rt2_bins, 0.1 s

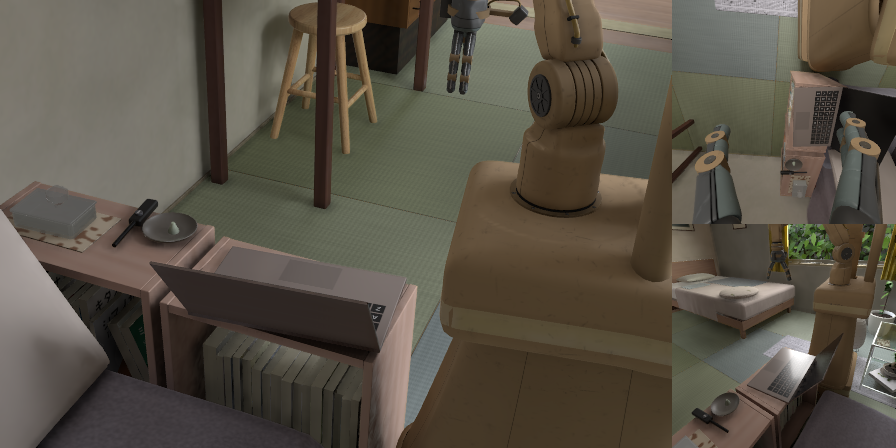R 240 -282 502, 0 0 -100, 0 100 0, 106, tips 0 -63 122, 10 62 123, -10 62 123. Camera 120 1108 1066, 19 -83 -53, -97 -24 3

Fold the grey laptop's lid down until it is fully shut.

0 128 128 128 128 128 128 0 128 128 128 128 128 128 128 128 128
